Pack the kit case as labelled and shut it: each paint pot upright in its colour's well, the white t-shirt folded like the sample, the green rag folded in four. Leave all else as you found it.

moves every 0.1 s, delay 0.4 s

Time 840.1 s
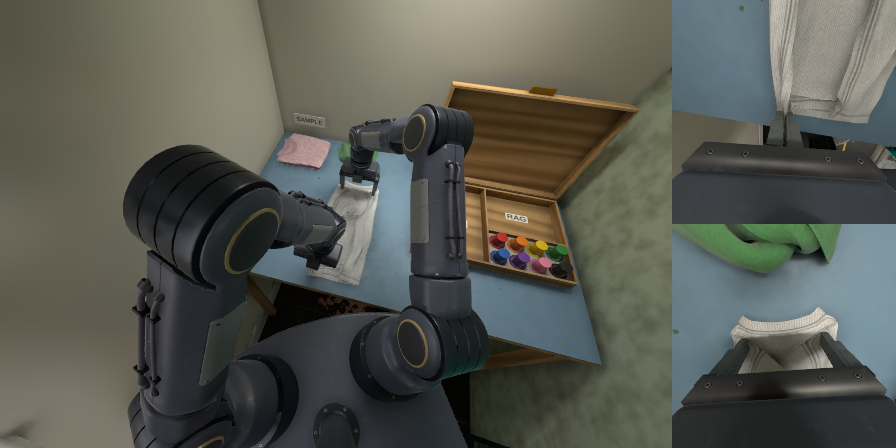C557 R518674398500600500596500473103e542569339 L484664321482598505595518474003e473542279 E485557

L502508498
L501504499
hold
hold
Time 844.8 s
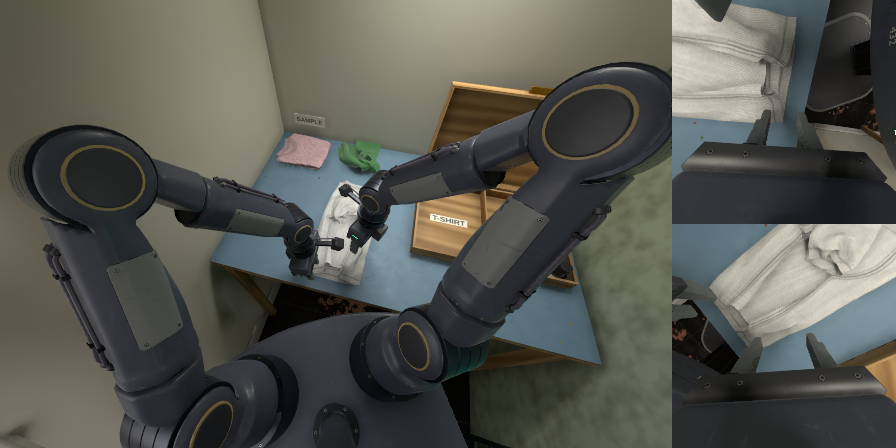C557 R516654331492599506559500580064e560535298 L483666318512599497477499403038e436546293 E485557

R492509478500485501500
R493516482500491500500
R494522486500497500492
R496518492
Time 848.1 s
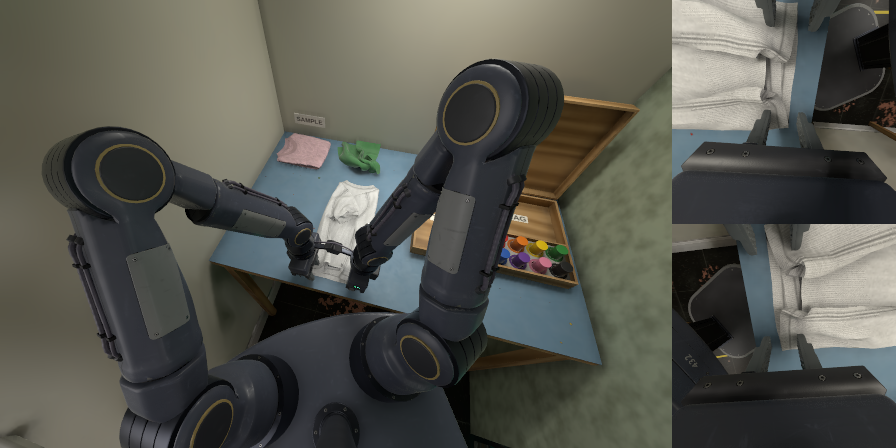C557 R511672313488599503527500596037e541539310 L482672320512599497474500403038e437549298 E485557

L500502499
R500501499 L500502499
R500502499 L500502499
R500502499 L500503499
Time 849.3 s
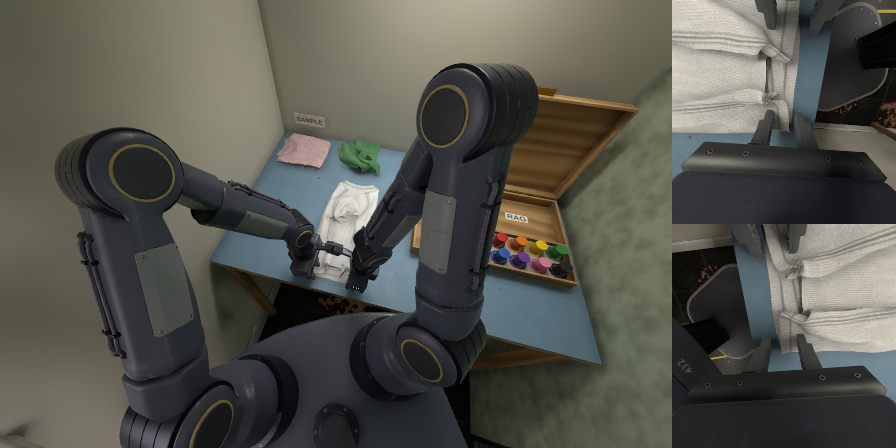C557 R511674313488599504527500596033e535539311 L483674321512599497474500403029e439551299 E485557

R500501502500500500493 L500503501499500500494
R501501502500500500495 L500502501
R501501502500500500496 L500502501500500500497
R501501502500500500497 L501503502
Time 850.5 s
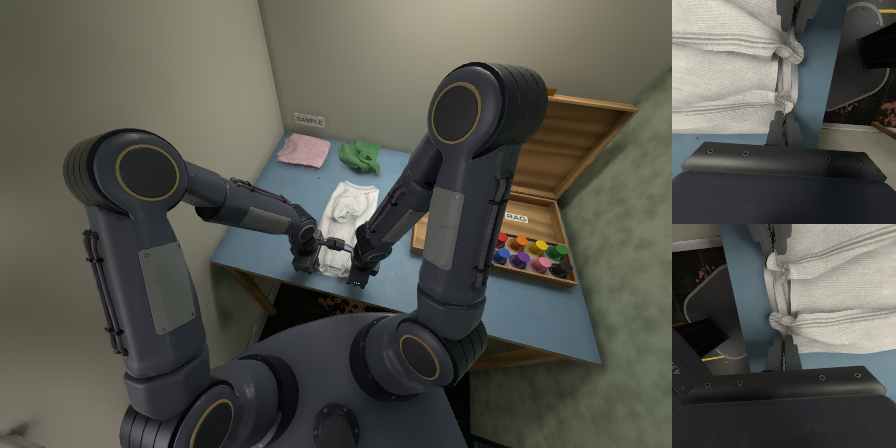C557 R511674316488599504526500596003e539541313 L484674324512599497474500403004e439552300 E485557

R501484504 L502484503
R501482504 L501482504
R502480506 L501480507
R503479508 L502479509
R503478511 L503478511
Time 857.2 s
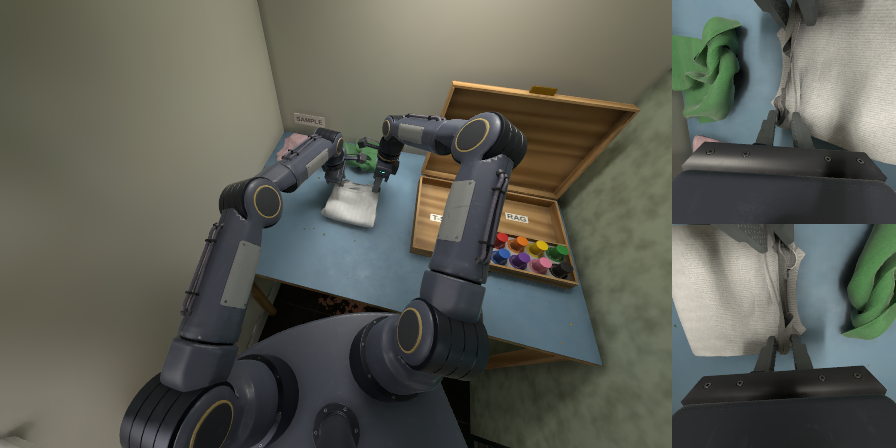C557 R533669398485599492525511596022e565573337 L505669405520594530479533408022e458592320 E485557

R500495502 L500495501
R499491499500500500503 L499491498500500500504
R499484498 L499483497
R499478496500500500507 L499478496500500500508
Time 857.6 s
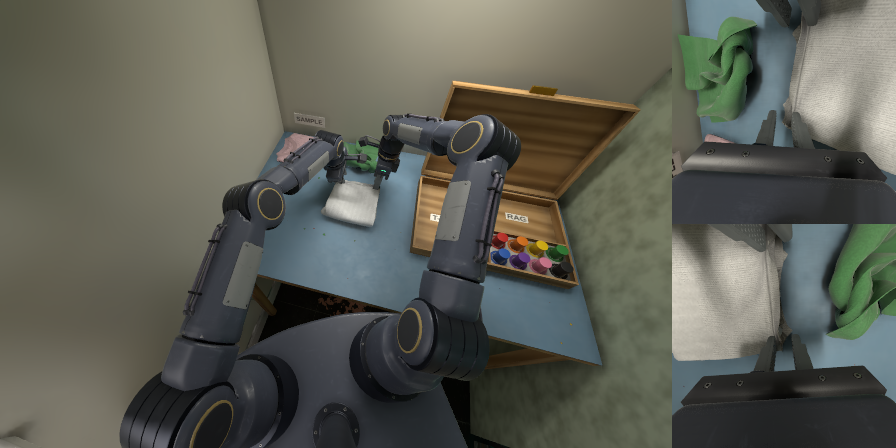C557 R535670402486599495525509596022e564576338 L506669410521592533480537409022e461597321 E485557

R498472494 L498472494
R497471491500500500508e504485490 L497471490499500500503
R495477483501500500500e506482487 L495478482496501501500
R494486474502500499500 L493487474493501502500
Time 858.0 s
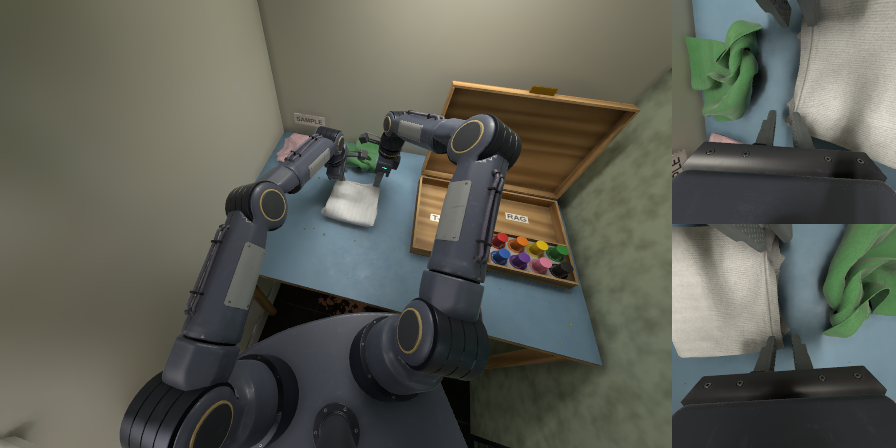C557 R535666402486599495525509596022e564572337 L506664410521592533480537409030e460593320 E485557

R491493469502500499500 L491495469492501503500
R491496469502501499505 L490497469492501502505
R491498468 L491499468491501502500
R491498468502500500500 L491499468491501502500
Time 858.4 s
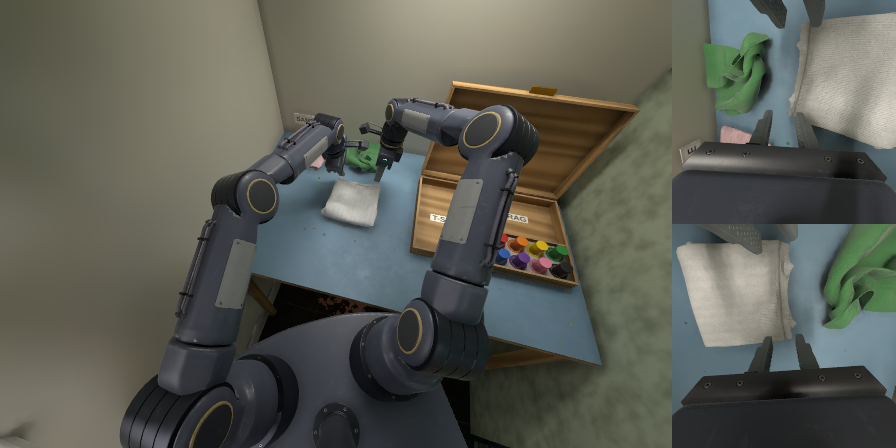C557 R533656397486599496525508596033e566564331 L504655404520593530479534408033e456583318 E485557

R491498468502500500500 L492500468491501502500
R491497469502500499505 L491499468491501502505
R491498469 L491499469491501503500
R491499468501500500500 L491500468491501503500
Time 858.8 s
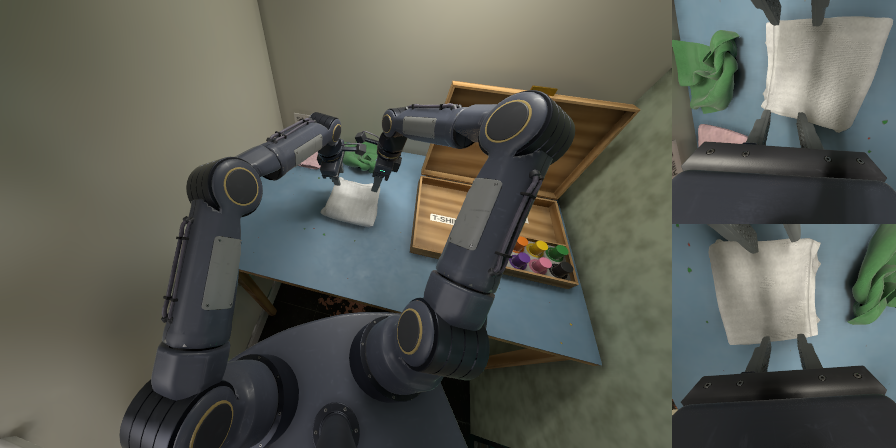C557 R530655384487599499526505596038e567555323 L501654392517597518477521405038e452575316 E485557

R492502469501500500500 L492503470493501502500
R492506470502500499503 L492507471494501501503
R493512476 L493512477496501501500
R495515482500500500500 L494515483
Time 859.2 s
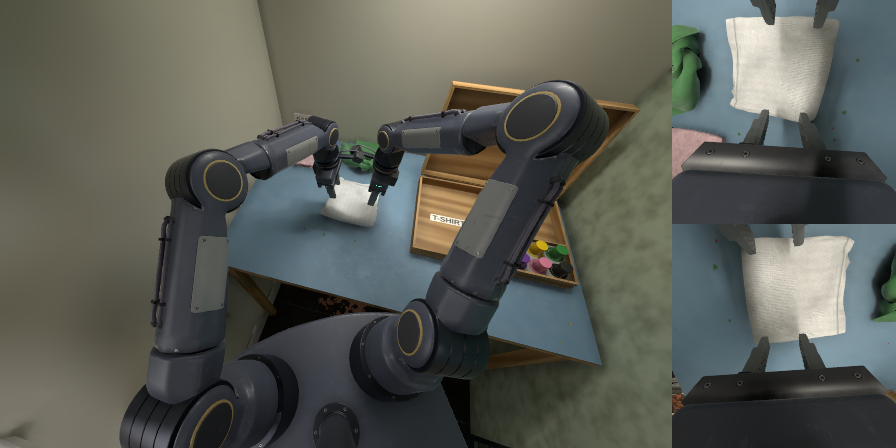C557 R526654372488599501526502597043e567549317 L498654380514599506475509404043e449571314 E485557

R497512489 L496513489
R498508492 L498508493
R498503495 L499503496
hold
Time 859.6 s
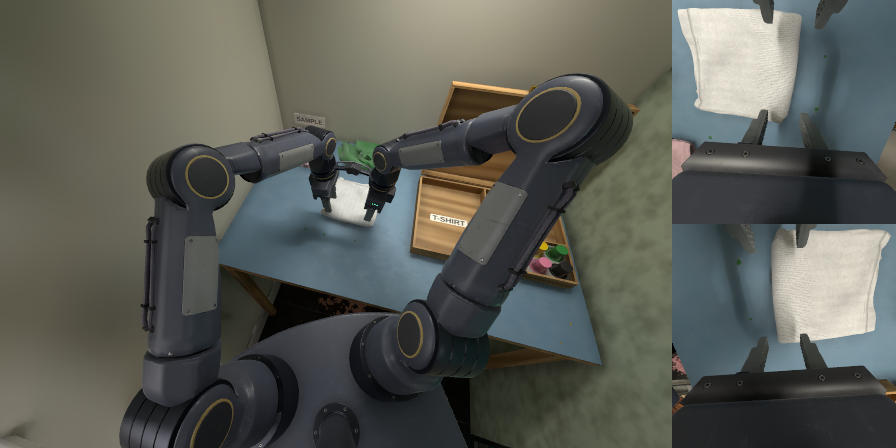C557 R523657361489599504526499597046e566545313 L495657369512599497474500404046e446567312 E485557

hold
hold
R500501501 L500500501
R500502502 L500502503
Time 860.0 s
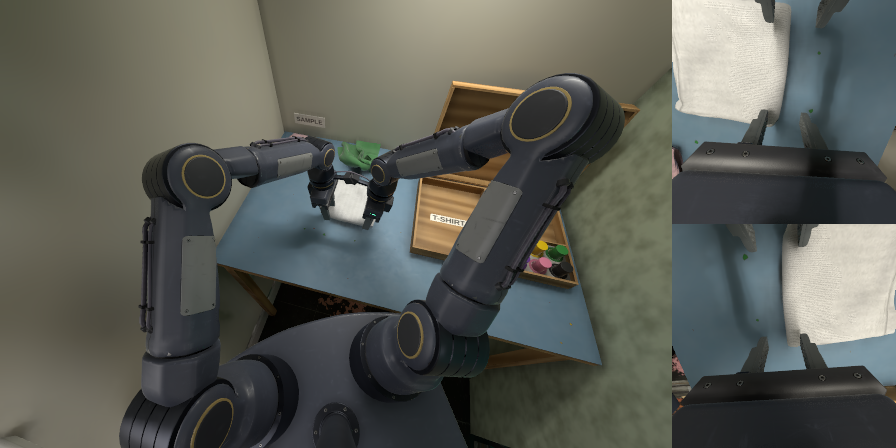C557 R523661357488599503526500597046e565546314 L494661366511599497473500404046e445567312 E485557

R501505504 L500504505
R502508505 L500506507
R501511504 L501510507
R500513502 L501514504
R500513500 L500514502
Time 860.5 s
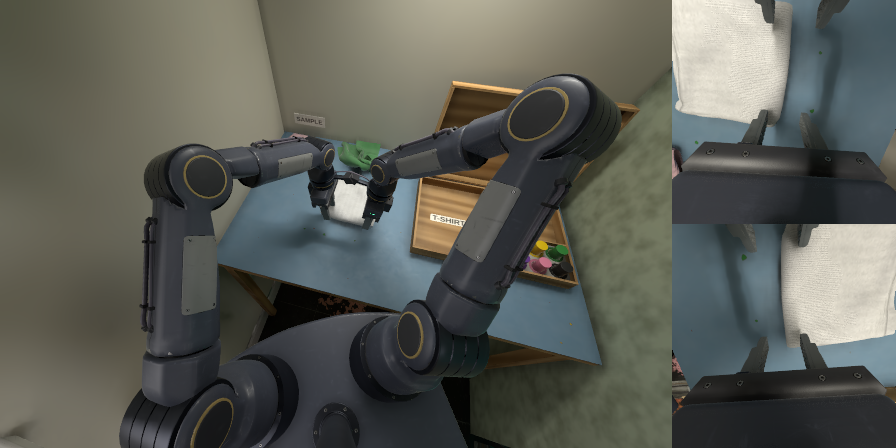C557 R523662358488599503526500597046e565547315 L494662366511599497474500404046e445568312 E485557

R500512499 L499513500
R499508499 L499508499
R499505499 L500505498
L500502499
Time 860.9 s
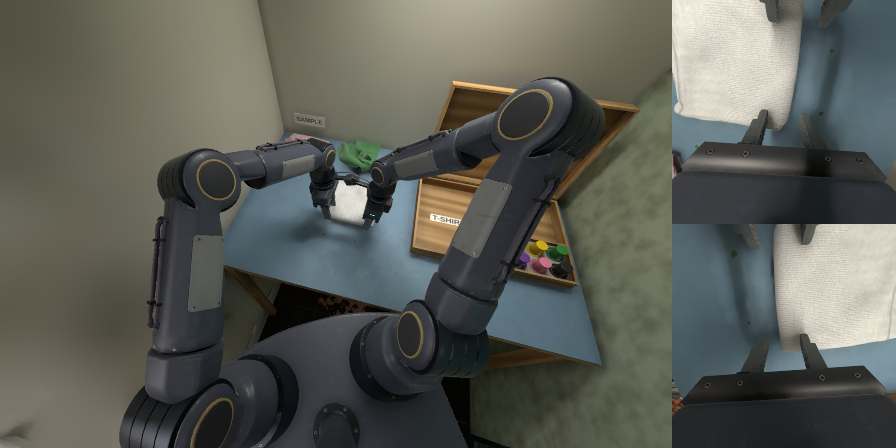C557 R523666360488599503526500596046e564549319 L494666369511599497473500404046e446572315 E485557

hold
hold
hold
hold
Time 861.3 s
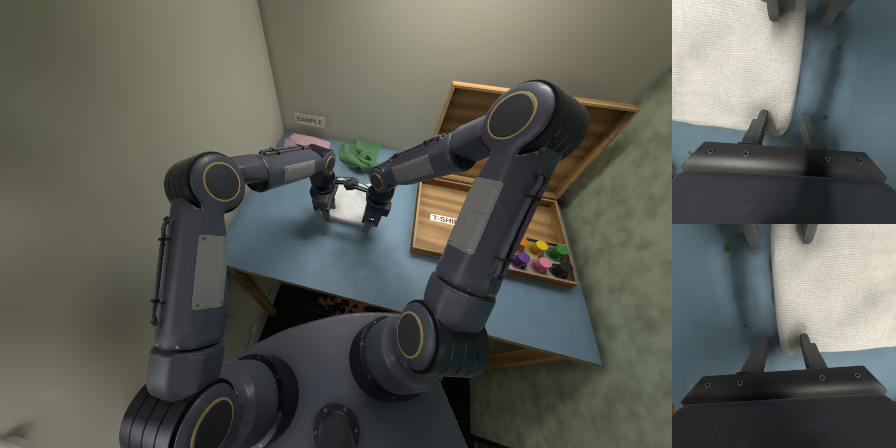C557 R523671360488599503526500597046e564552321 L494671369511599497474500404046e447575316 E485557

L499500499
R499500499
R499501499 L500501498
L500502498
R500501499 L500502499
R500501499 L499502499
R499501499
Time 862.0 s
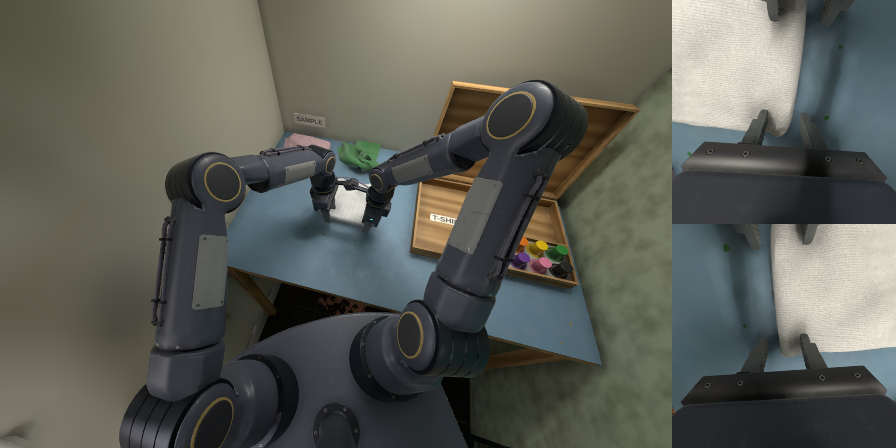C557 R523671360488599503526500597046e563552322 L494671370511599497474500404046e447575316 E485557

L499501499
L500501499
R500500499
R500500499500500500492 L500501499500500500492
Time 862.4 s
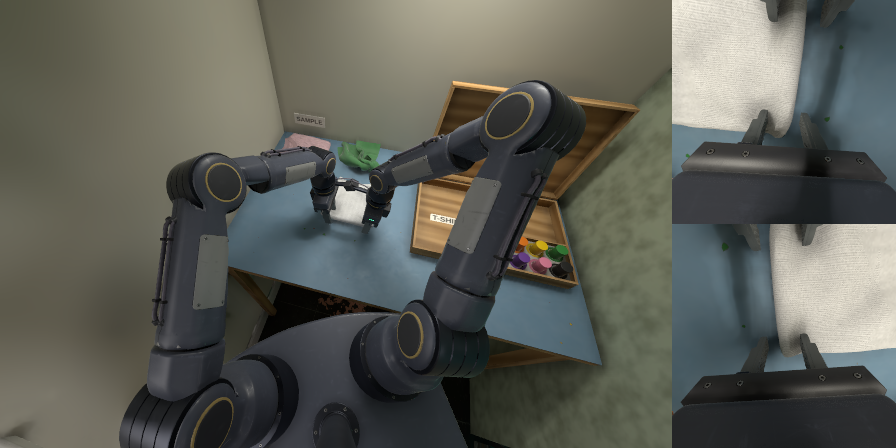C557 R523672360488599503526500597046e563552322 L494672369511599497473500404046e447575316 E485557

R500500500 L500501500
R500500501 L500501501
R500500502 L500500501
R500500502500500500492 L500500501500500500492
R500499501 L500501501
R500499501500500500492 L500501501500500500492
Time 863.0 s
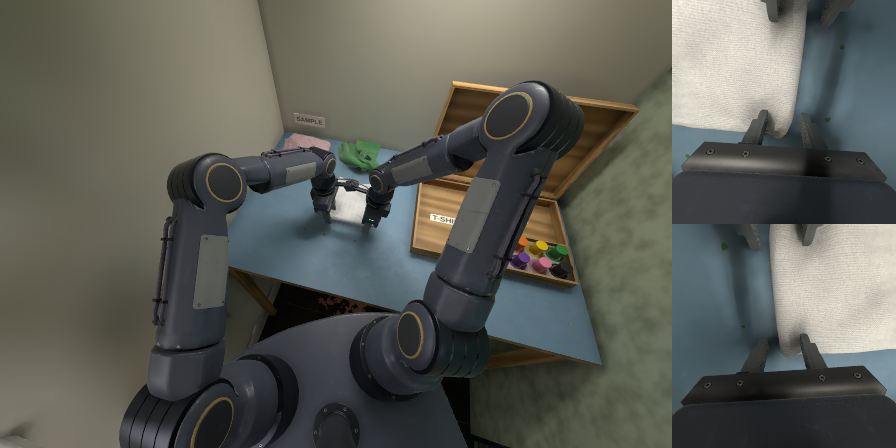C557 R523672360488599503526500597046e563552322 L494672370511599497474500404046e447575316 E485557

R500499501 L500501501
R500500501500500500492 L500501500499500500492
R500500501 L500501501
R500500502500500500493 L500502501500500500493
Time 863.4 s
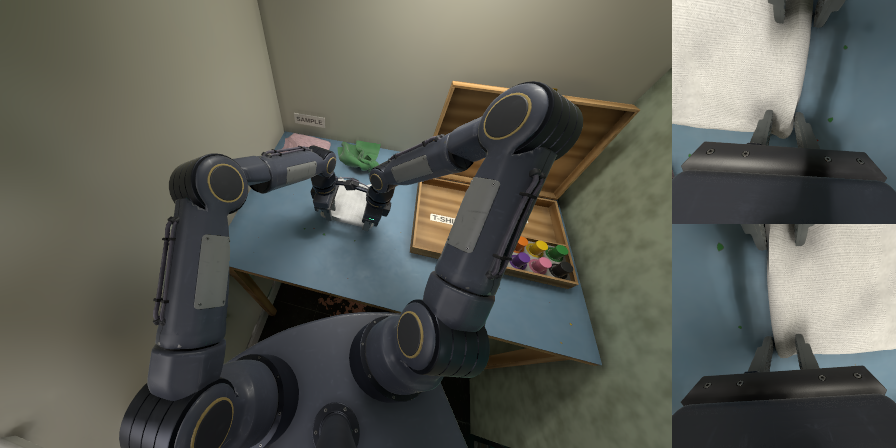C557 R523672361488599503526500596026e564553323 L495672371511599498474501404025e448576317 E485557

R500501502 L501502501
R500501501500500500496 L501502501500500500496
hold
R500500499500500499497 L500501499500500500497
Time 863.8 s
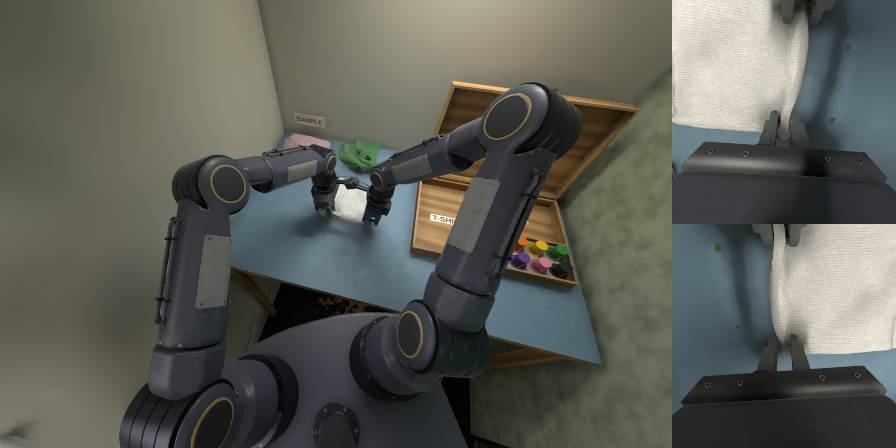C557 R524672362488599503526500596017e564553323 L495672372511599497474500404016e448577317 E485557

R500501499
R500501499500500500497
hold
hold
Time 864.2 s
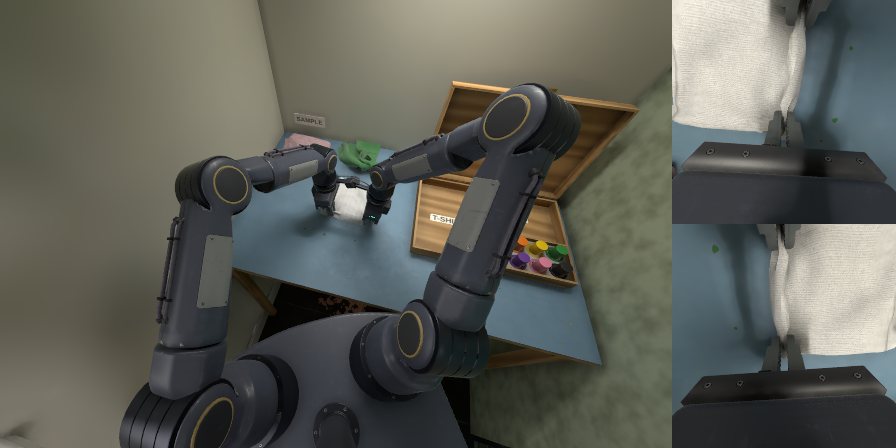C557 R524672363488599503526500596008e564554324 L495672373511599497474500403006e448578317 E485557

hold
hold
hold
R500498499 L500499500
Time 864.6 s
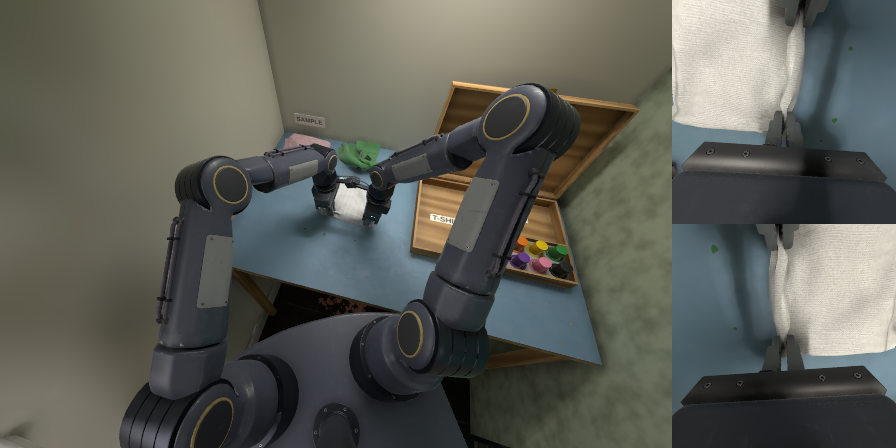C557 R524672363488599503526500596007e564554324 L495672372511599497474500403006e449577317 E485557

R501494500501500499500 L500494500501500499500
R501486502502501499500 L500487501502500499500
R501479503503501499500 L500480502503500499500
R501473504503500499500 L501474503503500499500
R502470505504500498500 L500470503504500499500
R502468506505500498500 L500469503504499498500
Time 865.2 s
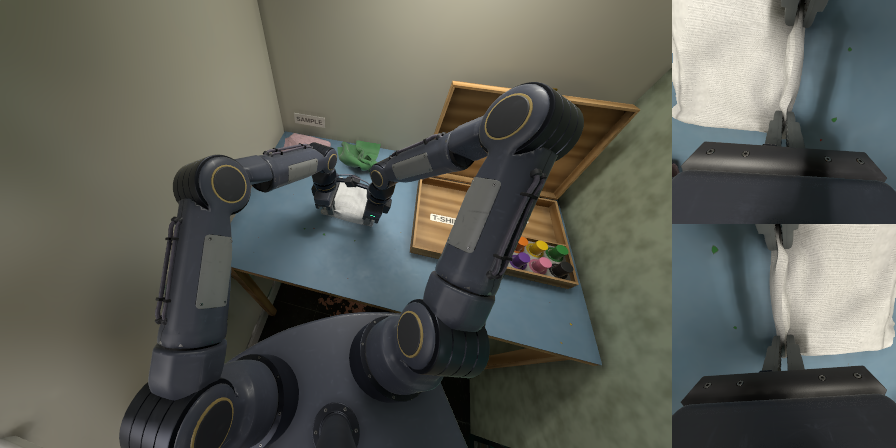C557 R524670364488599504527499596007e564552321 L495670373512599498474501403006e448576316 E485557

R501469506505499499500 L500469503505497498500
R501469507506498499500 L501468503505496499500
R502470506506498498500 L501469503506497499500
R501469505506498498500 L500470502506497499500
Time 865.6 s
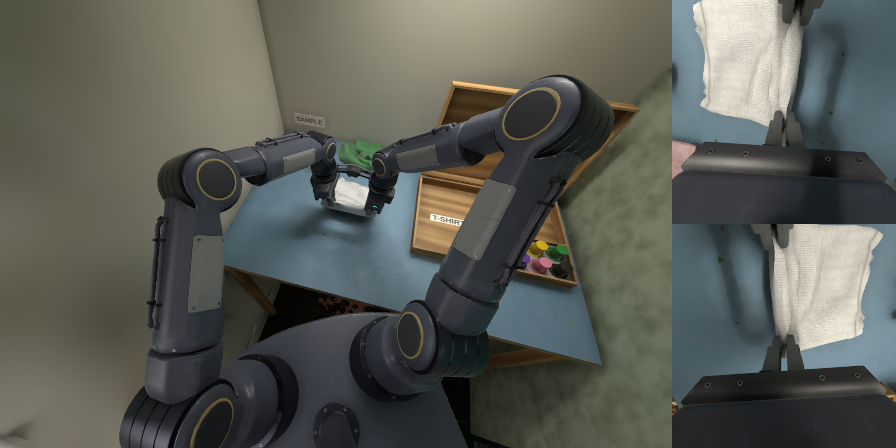C557 R525658366491599510527493596007e565546314 L496658374514599504474507404006e446569313 E485557

R500468504506497499500 L499470500506496498500
R499469502506496499500 L498469496506494498500
R498470499506495499500 L497470493506493499500
R497470497506494499500 L497470491506492500500
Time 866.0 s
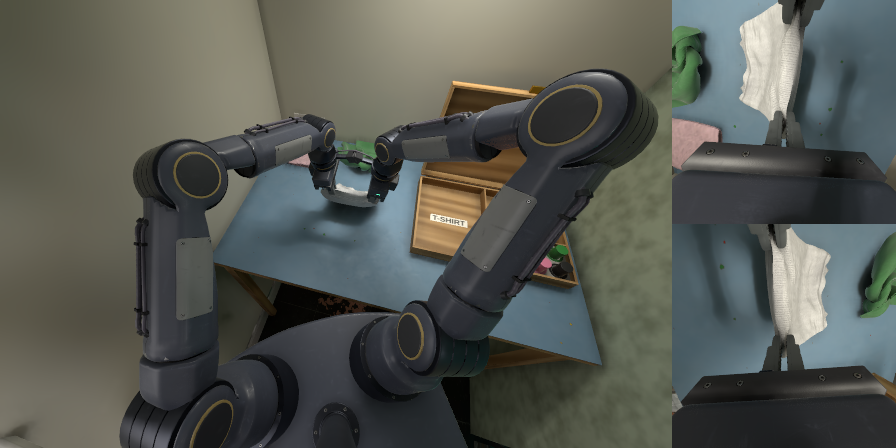C557 R526646369492598517525486596007e565542308 L496646376515598512479515403006e445563309 E485557

R497472495506493499500 L496472488506492500500
R496475494506493499500 L495473486506492499500
R494476492506492499500 L494474483506491499500
R493478490506492500500 L493478481505490500500
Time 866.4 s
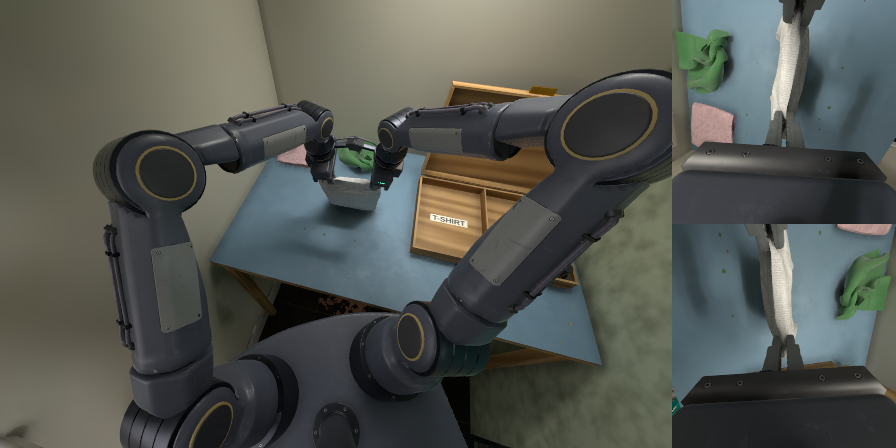C557 R525633370492596525518477596007e566537299 L496634374515596522488523404005e443554302 E485557

R493481489505492500500 L493482479504490500500
R492485488504491500500 L492485478504490500500
R491487487503489500500 L492487476503490500500
R491490486503490500500 L492491475503489501500
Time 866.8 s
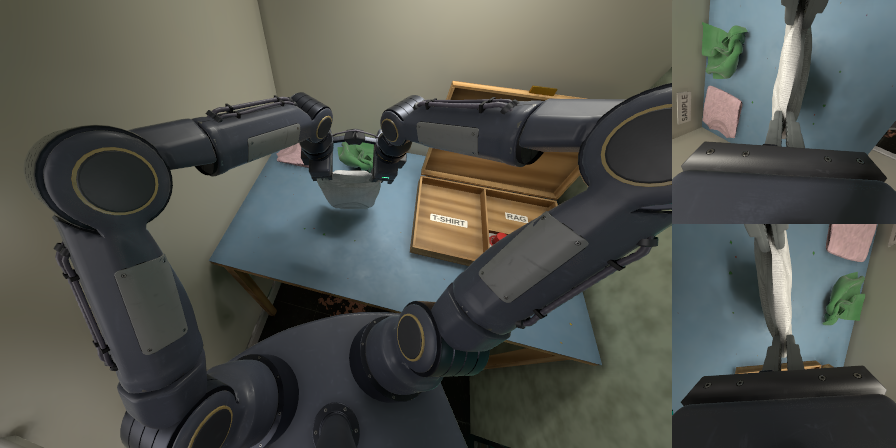C557 R523622367490594532507468595007e568534289 L494622368513594532501532405005e442544291 E485557

R491492485503490500500 L492492475503489501500
R491493486502491500500 L492493477502490500500
R492495488502492500500 L493494480501492500500
R494496491501494501500 L495496485501494500500
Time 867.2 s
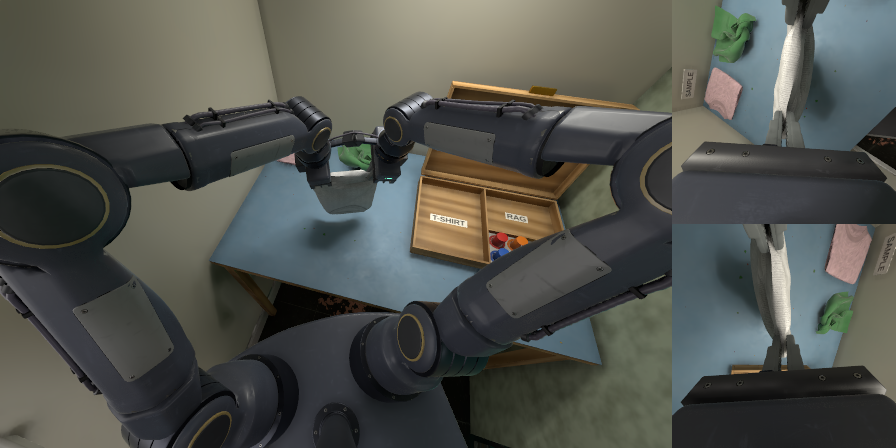C557 R520616362484592536493463592007e569532280 L490616358506592539517537409005e441535277 E485557

R497497494501497501500 L497498490501496501500
hold
R499499499500499500500
R499499499 L499499499
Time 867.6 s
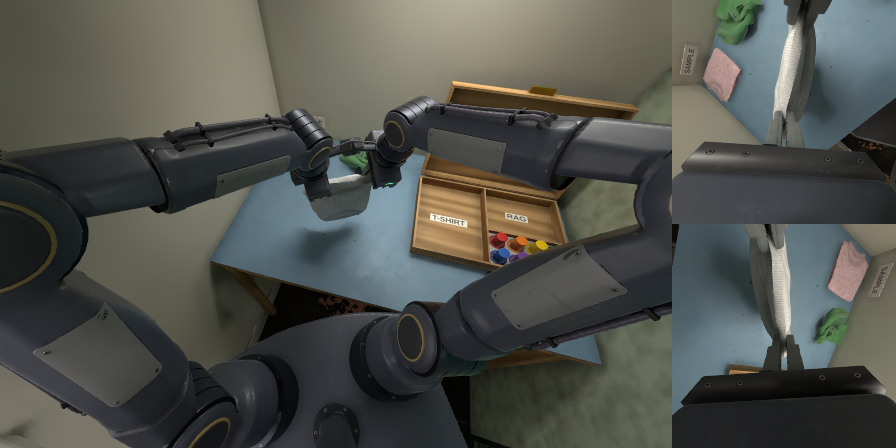C557 R517614357480591536483460590007e569532276 L488614350502591541527540412005e440532271 E485557

hold
hold
hold
hold
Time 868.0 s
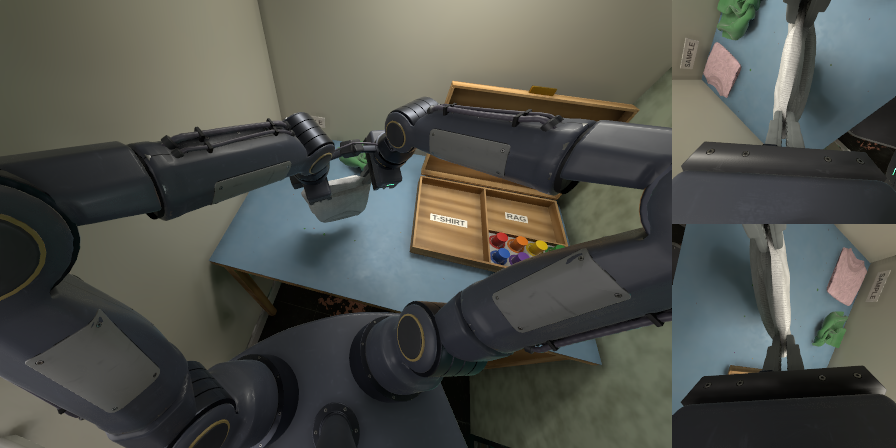C557 R516614357478591536481460590007e569532274 L487614349500591542529540413005e440531269 E485557

hold
hold
hold
hold
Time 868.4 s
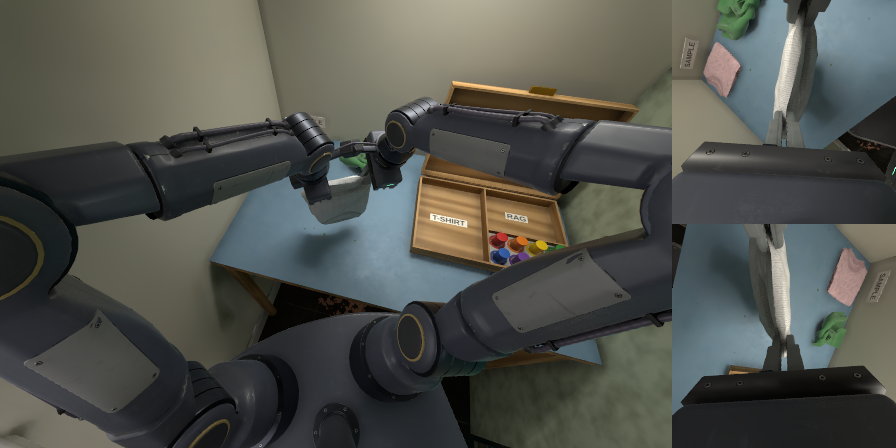C557 R516614356478591536481460590007e569532274 L487614349500591542528540413005e440531269 E485557

hold
hold
hold
hold
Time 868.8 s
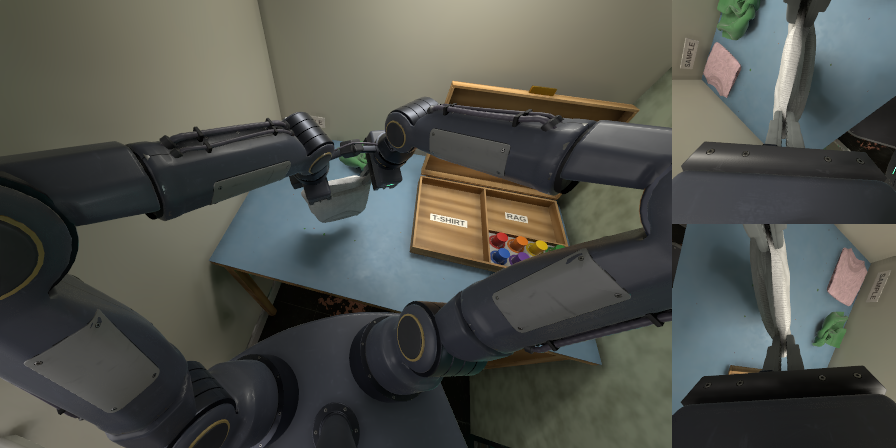C557 R516614356478591536481460590007e569532274 L487614349500591542528540413005e440531269 E485557

hold
hold
hold
hold
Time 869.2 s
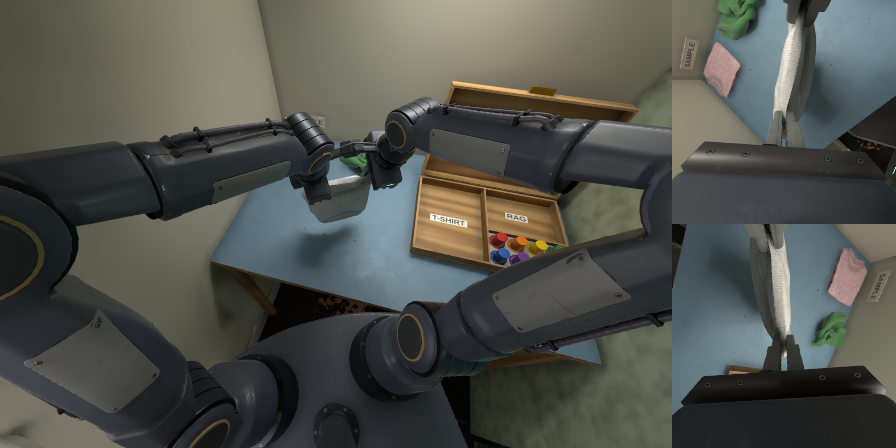C557 R516614356478591536481460590007e569532274 L487614349500591542528540413005e440531269 E485557

hold
B500499496
B499496486
B498492472
B497487458
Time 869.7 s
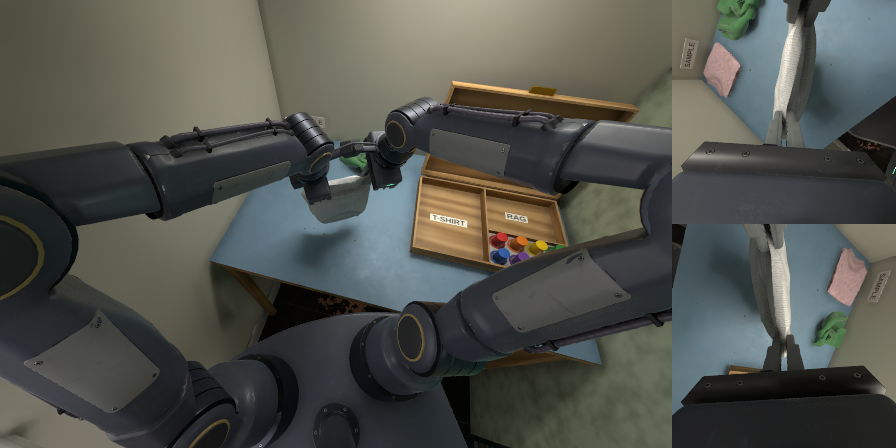C557 R516614356478591536481460590007e569532274 L487614349500591542528540413005e440531269 E485557

B497484446
B496482436
B495480430
B495479427
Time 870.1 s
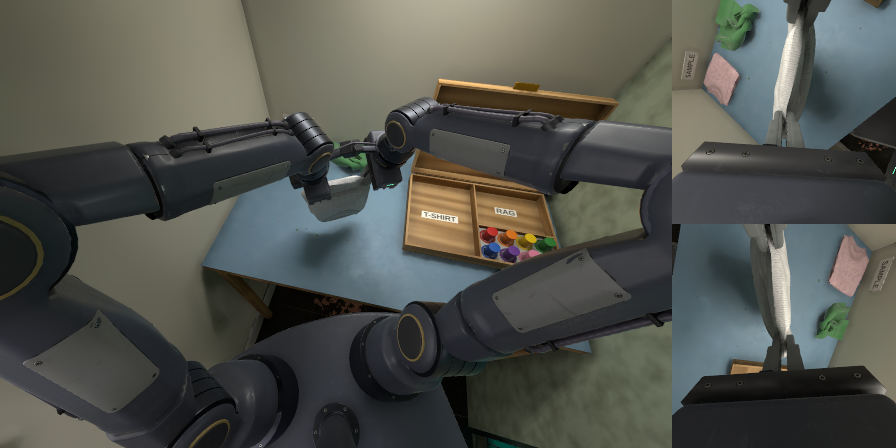C557 R516614356479591536481460590007e568532276 L487614349500591542529540413005e439531268 E485557

B495479427
B495480430
B495481433
B496483441
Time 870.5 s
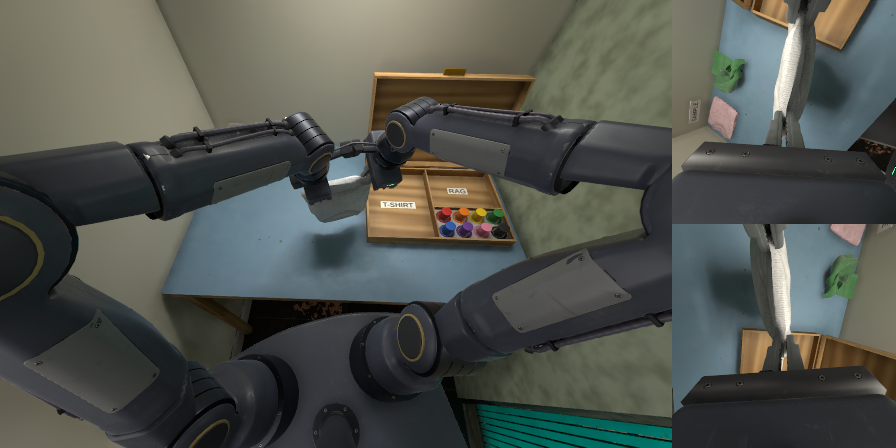C557 R516614356478591536481460590007e569532274 L487614349500591542529540413005e440531268 E485557

B497486452
B498490465
B499494479
hold
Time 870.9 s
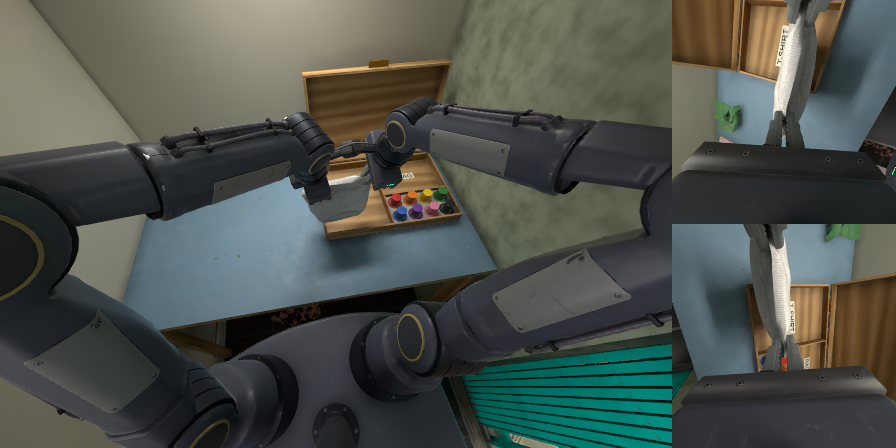C557 R516614356478591536481460590007e567532276 L487614349500591542529540413005e438531267 E485557

hold
hold
hold
hold
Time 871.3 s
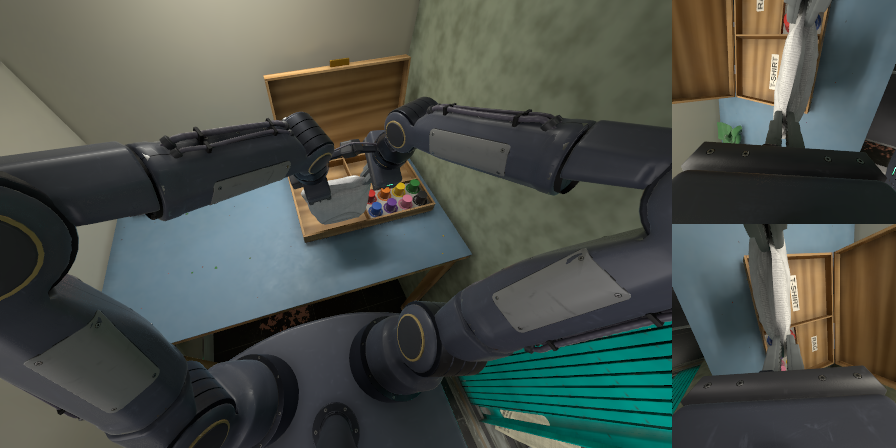C557 R516614356478591536481460590007e569532275 L487614349500591542529540413005e440531269 E485557

hold
hold
hold
hold
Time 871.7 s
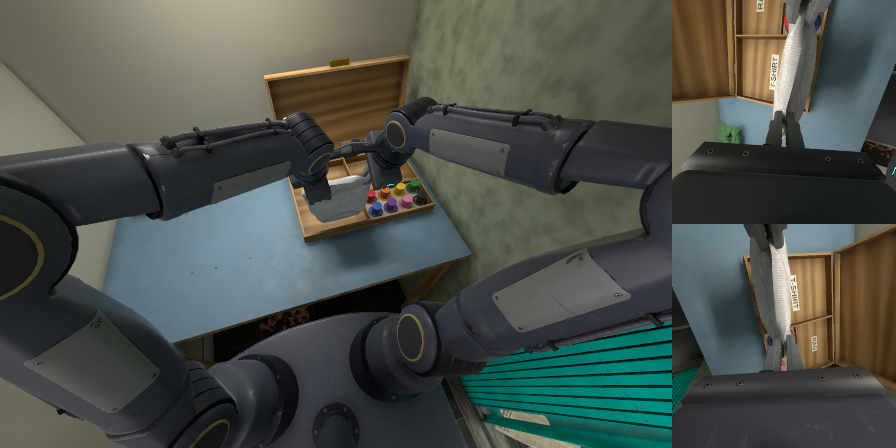C557 R516614356478591536481460590007e569532274 L487614349500591542529540413005e440531269 E485557

hold
hold
R499501499499500500500 L499501499499500500500
R500504499 L500504499
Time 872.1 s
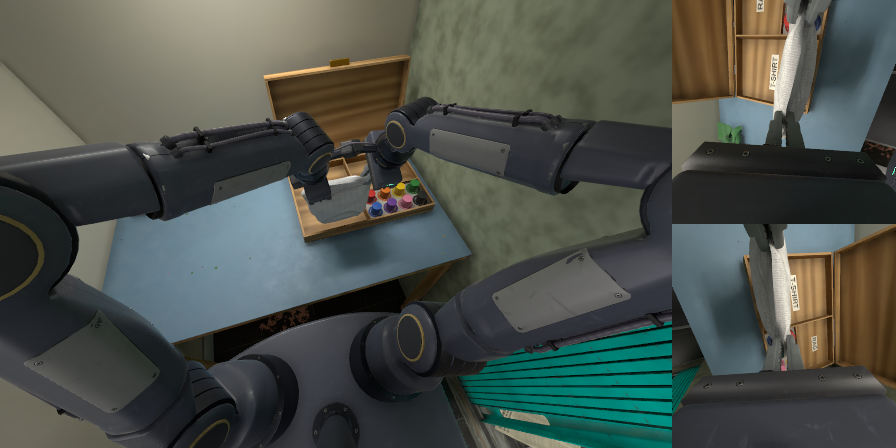C557 R516614356478591536481460590007e569532274 L487614349500591542529540413005e440531269 E485557

R500509500497499499500 L501509498497500499500
R501513499495498498500 L501513498495500498500
R501516500494498498500 L501516499494499498500
R501518501494498498500 L501518499494499498500
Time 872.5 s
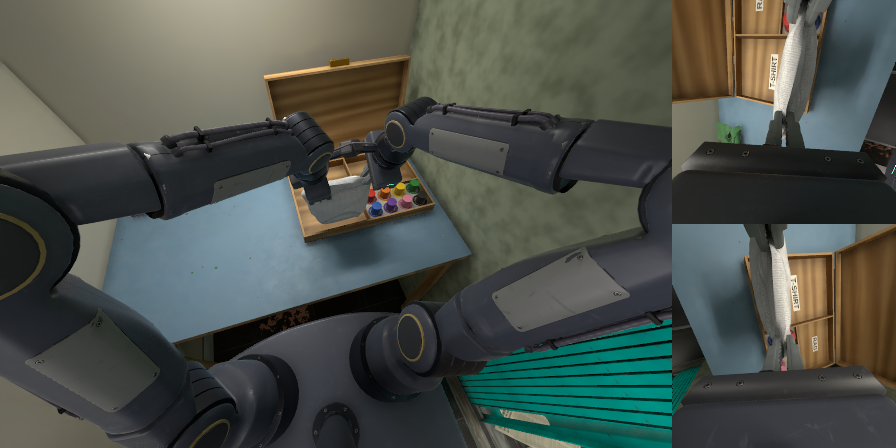C557 R516614357478591535481461590007e569532275 L487614349500591541529539413005e440532269 E485557

R499517505494498498500 L501516502494500498500
R497514509495499498500 L498514507495500498500
R496511512497499499500 L496511512496500499500
R495508514498499499500 L495508515498500499500
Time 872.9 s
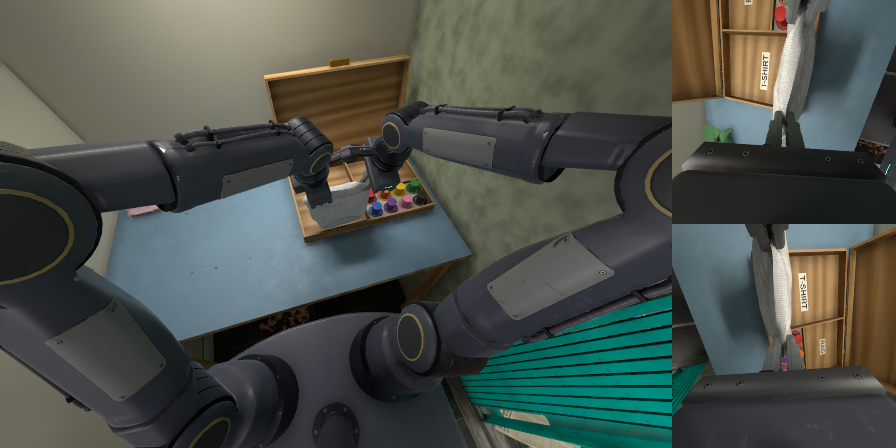C557 R517621357480594528477468592007e569532281 L488621349502594534531532410005e441533273 E485557

R495505516498500500500 L495505515499501499500
R494505517 L494505516
R494505517 L494505517
R494504517 L494504517500500500500
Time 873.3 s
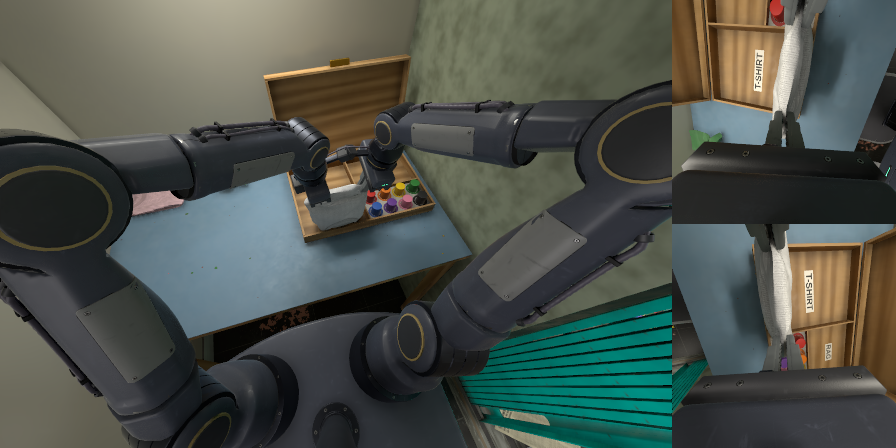C557 R515627362482596521474475593007e567535293 L487627354504596528531525408005e441537281 E485557

R494503517 L493503517
R494504517 L493504518
R494505516 L494506517
R494507516 L494507516
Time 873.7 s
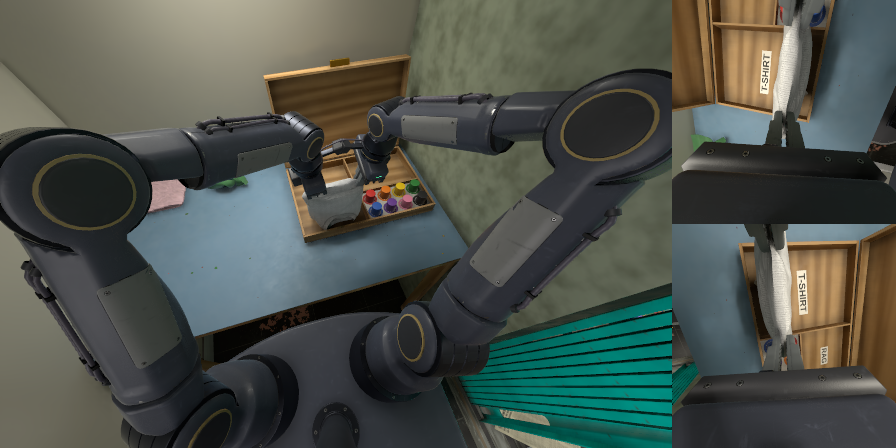C557 R513629369481596520475476594007e566537300 L485629360505596527531524408005e441539285 E485557

R494508515 L495508515
R495509515 L495509515
R496509513 L495509513
R496507511 L496507510
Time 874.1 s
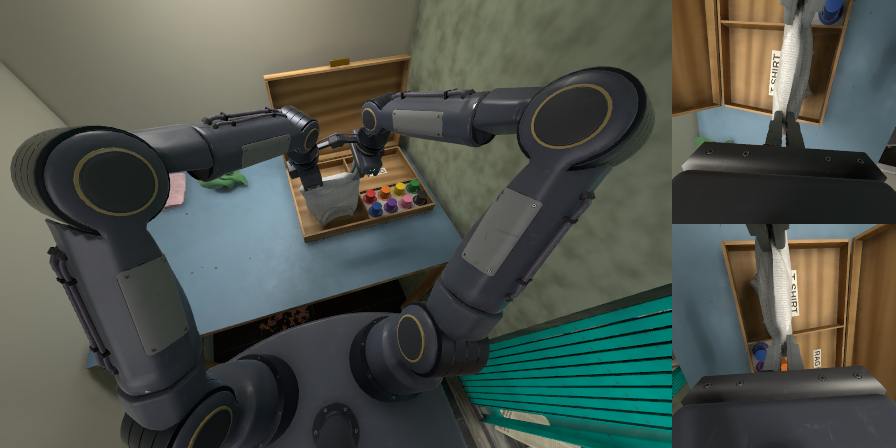C557 R511632378481596520475476594007e563541309 L482632369505596527531524408005e442544292 E485557

R497505507 L497505507
R498502504 L498503504
R499501501 L498501501
hold
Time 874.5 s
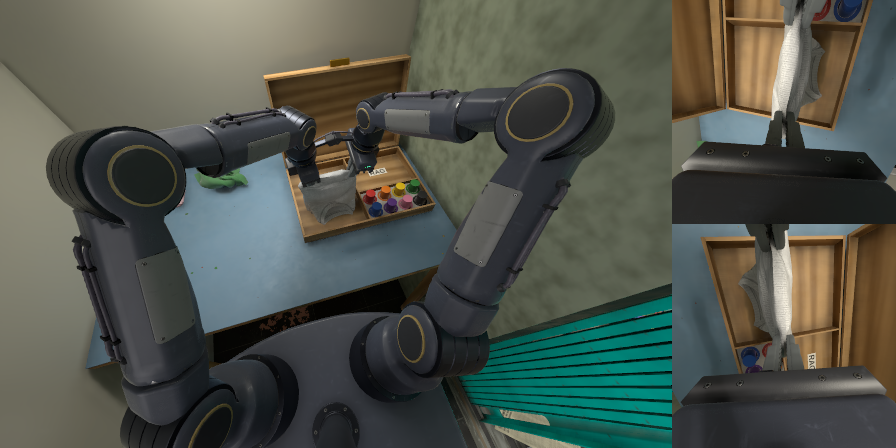C557 R509636383481596520475476594007e562544313 L480636374504596527531524408005e442547295 E485557

hold
hold
hold
L500499499
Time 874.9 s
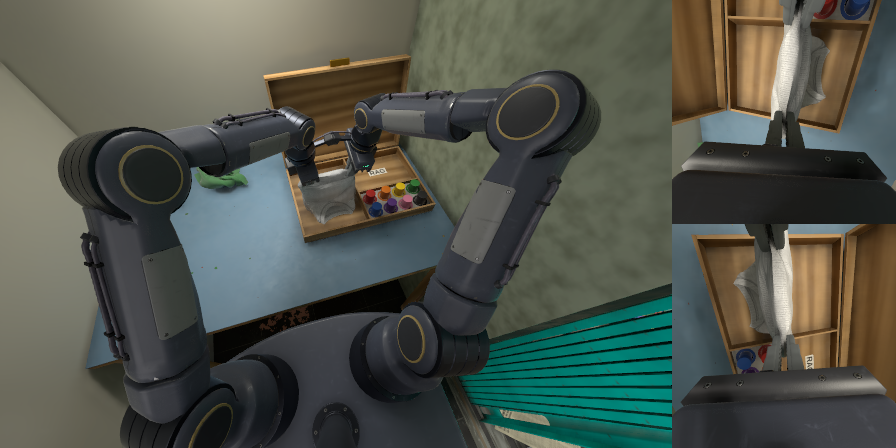C557 R508637385481596520475476594007e561546316 L479637376504596527531524408005e442549297 E485557

L501498499
hold
hold
hold
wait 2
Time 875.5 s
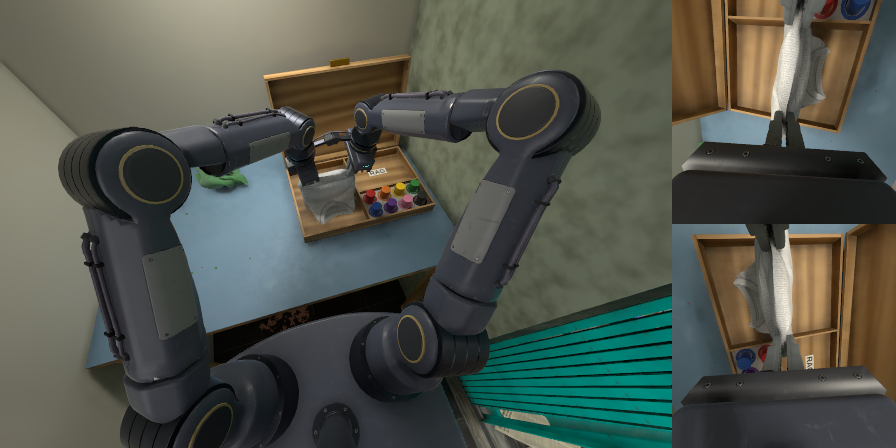C557 R508637385481596520475476594007e561546316 L480637376504596527531524408005e442549297 E485557

R499500500500500499500 L499501500
R498502502499500499500 L498503502499500500500
R497505506 L497506506
R497508509499500500500 L496508509499500500500
R496511511499500500500 L496510511499500499500
R495512512498500499500 L495512512498500499500
